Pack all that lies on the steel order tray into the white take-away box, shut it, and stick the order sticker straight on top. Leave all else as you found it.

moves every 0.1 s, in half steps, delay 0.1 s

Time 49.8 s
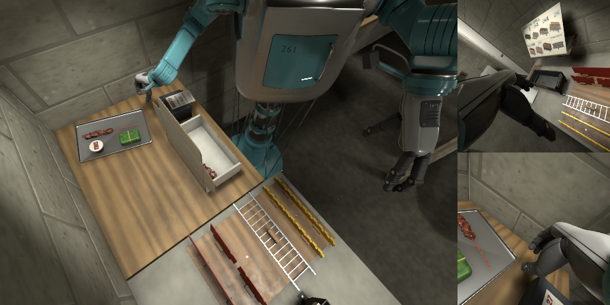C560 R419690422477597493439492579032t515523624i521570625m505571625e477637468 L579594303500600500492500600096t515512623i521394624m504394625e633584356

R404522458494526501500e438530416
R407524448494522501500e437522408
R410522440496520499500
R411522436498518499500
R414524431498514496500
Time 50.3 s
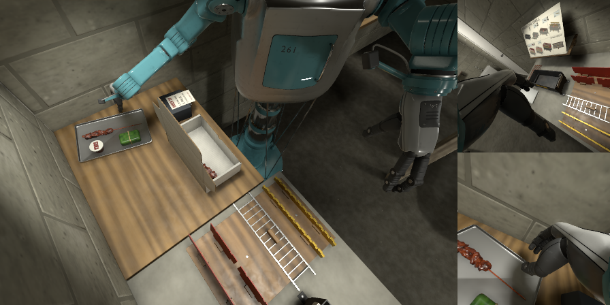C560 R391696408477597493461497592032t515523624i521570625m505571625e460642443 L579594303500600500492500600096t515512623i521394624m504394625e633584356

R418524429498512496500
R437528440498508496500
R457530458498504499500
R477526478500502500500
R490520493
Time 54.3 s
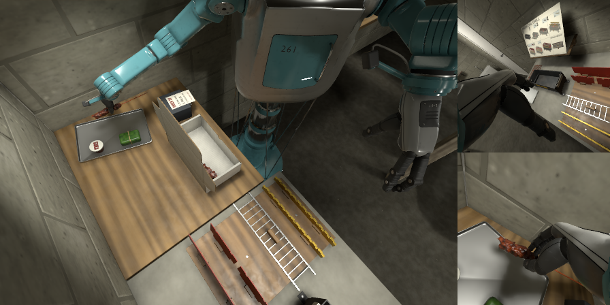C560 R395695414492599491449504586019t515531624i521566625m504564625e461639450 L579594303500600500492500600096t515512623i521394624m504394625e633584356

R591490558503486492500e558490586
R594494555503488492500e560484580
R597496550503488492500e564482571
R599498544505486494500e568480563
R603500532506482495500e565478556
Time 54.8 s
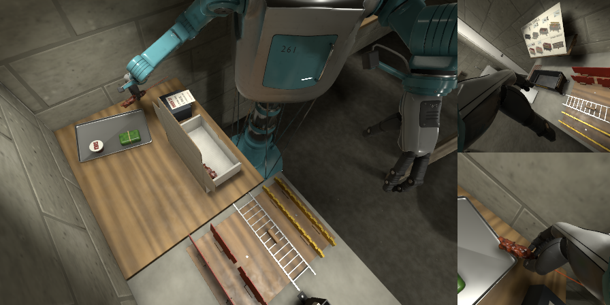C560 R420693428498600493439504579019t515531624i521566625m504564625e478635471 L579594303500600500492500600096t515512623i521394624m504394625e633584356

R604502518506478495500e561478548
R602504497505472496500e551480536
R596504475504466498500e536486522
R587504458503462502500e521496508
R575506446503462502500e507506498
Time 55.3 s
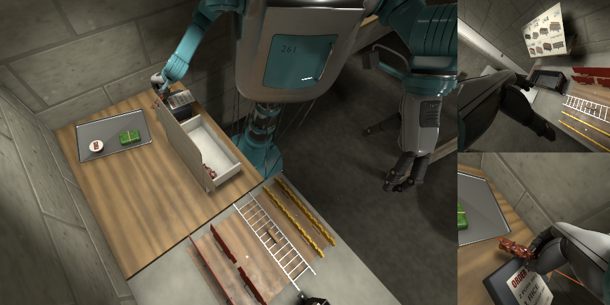C560 R447693425500600498419501559019t515531624i521566625m504564625e490631479 L579595303500600500492500600096t515512623i521394624m504394625e633584356

R565508436500462503500e494514485
R557508430500462503500e475518476
R551506428500464503500e470524470
R548506429498464503500e475526466
R547506430498462503500e481526466
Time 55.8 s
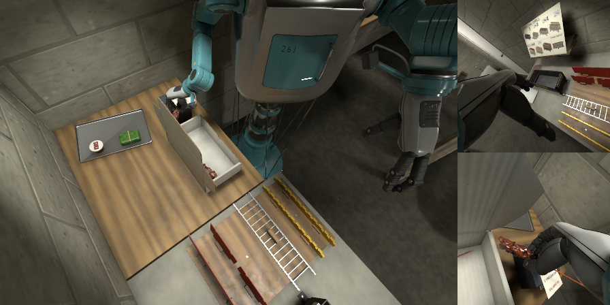C560 R462695406497600498404497527019t515531624i521566625m504564625e485636473 L579595303500600500492500600096t515512623i521394624m504394625e633584356

R545504434498462503500e484524465
R545502436498462503500e484520468
R546502439496462502500e484518471
R543502442494464501500e485516474
R542502447494464501500e484512475
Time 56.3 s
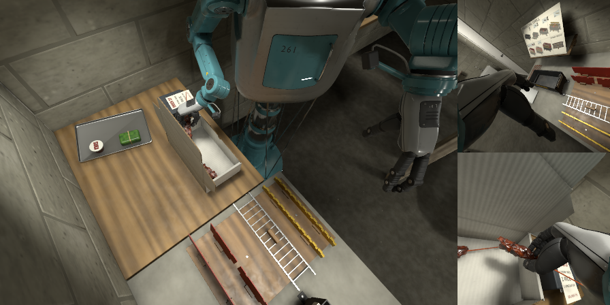C560 R475696388495600493401494489019t515531624i521566625m504564625e481642464 L579595303500600500492500600096t515512623i521394624m504394625e633584356

R543500450494462501500e482508477
R540500453494462501500e480506480
R540498457493462500500t502510497i499491497e476502482
R539496462491462498500
R538496466492464497500
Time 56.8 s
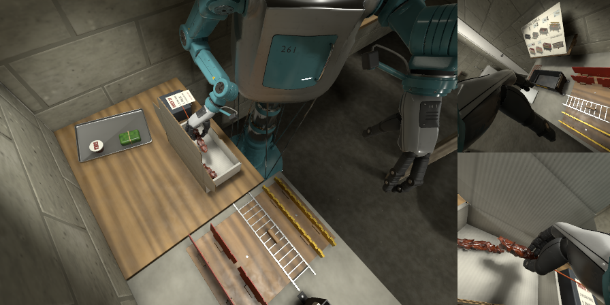C560 R485696376497599487409492459019t515530624i521566625m504563625e475644458 L579595303500600500492500600096t515512623i521394624m504394625e633584356

R537496468494464495500
R537496468494462495500
R537496468494462495500
R537498468494464495500e465494474
R536500469494464495500
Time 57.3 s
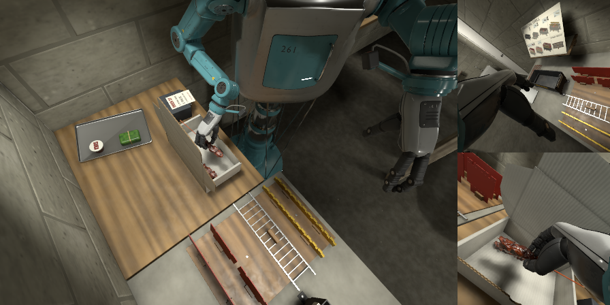C560 R496695367506598482428491431019t515530624i520565625m504563625e468642453 L579594303500600500492500600096t515512623i521394624m504394625e633584356

R530506473495468496500
R523512480497474498500
R515510486498484496500
hold
hold
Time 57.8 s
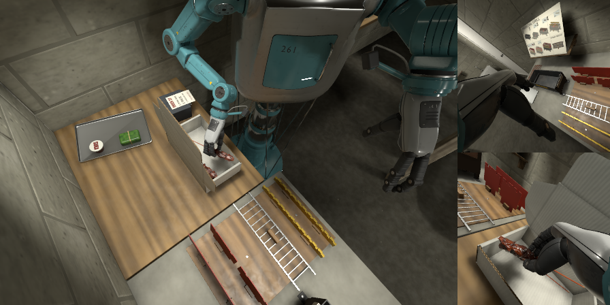C560 R501697362512597481443491418019t515530624i520565625m504563625e463642448 L579594303500600500492500600096t515512623i521394624m504394625e633584356

R498522503501508498500
R496546505502514497500
R498566503501512498500e527518500
R499574502e522516494
R500564500e518512493
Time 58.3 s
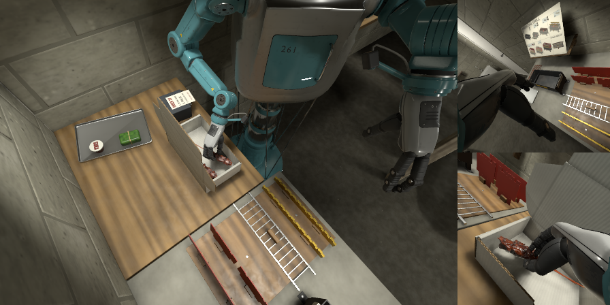C560 R501710363512597481437492423019t515530624i520565625m504563625e469645449 L579595303500600500492500600096t515512623i521394624m504394625e633584356

R500548500
R500534500
R500524500
R500512500
R499504502
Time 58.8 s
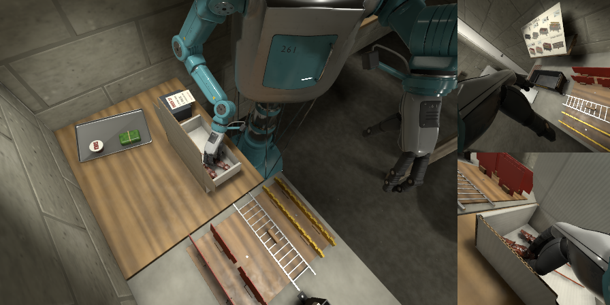C560 R501718363512597481437492423019t515530624i520565625m504563625e472647448 L579594303500600500492500600096t515512623i521394624m504394625e633584356

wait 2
Rt501508498i500494498m500498499
R500498500t500503500i500498500m500499500
Rt500499500i500501500m500501500
R500494500t500499500i500501500m500502500
R500478500t500498500i500502500m500502500
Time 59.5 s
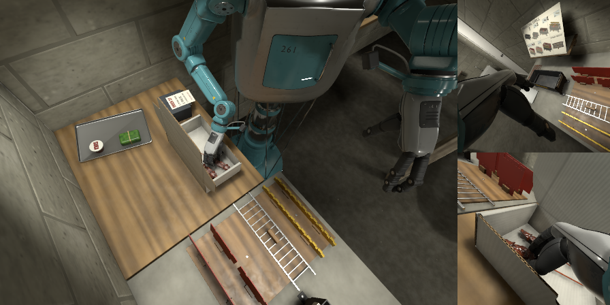C560 R501718363512597481437493423022t515529624i521567625m504564625e471647448 L579594303500600500492500600096t515512623i521394624m504394625e633584356

R500458500t500498500i500502500m500503500
R500432500t500493500i500507500m500508500e479488504
R499414502502502501500t500487500i500513500m500513500e476484505
R490416510502510501500t500483500i500517500m500517500e485484514
R477430520499520502500t500483500i500516500m500517500e496486525
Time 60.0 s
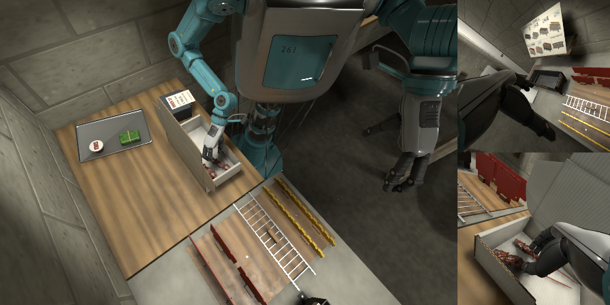C560 R500702363511598481436493424042t515519624i521577625m504575625e467643450 L579594303500600500492500600096t515512623i521394624m504394625e633584356

R464458531499528502500t500488500i500509500
R457484538499536502500
R454502541499538502500
R456508539499538504500
R454512538499540504500
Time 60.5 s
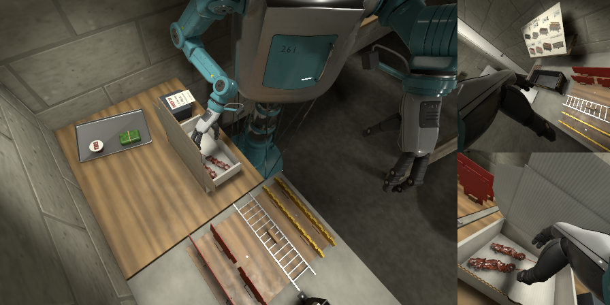C560 R489695374503597478415491448070t515504624i521589625m504589625e472640460 L579594303500600500492500600096t515512623i521394624m504394625e633584356

R453512540499540504500e525496526
R454512541500538503500
R454512541500538503500
R453510542500538503500
R453506542500538503500
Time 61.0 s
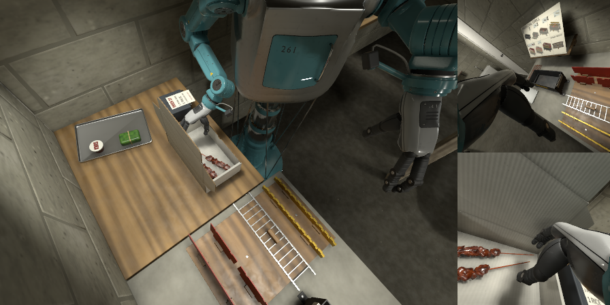C560 R476698385493597478402489482070t515504624i521589625m504589625e479639467 L579594303500600500492500600096t515512623i521394624m504394625e633584356

R452504544500538503500
R452502544499538502500e516494515
R452500547499538502500e514492515
R452496547499538502500e500490510
R451492548500540500500e487488508
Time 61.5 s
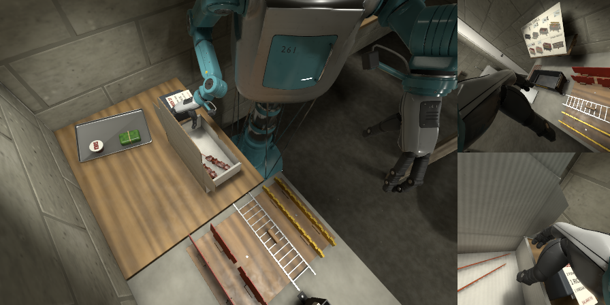C560 R462698397485597481402488518070t515504624i521589625m504589625e482636472 L579594303500600500492500600096t515512623i521394624m504394625e633584356

R451490548500538500500e493488510
R450488550500538500500e506488515
R449484552499538502500e499484514
R449480552497538500500e488480513
R446480552497538500500e488480513
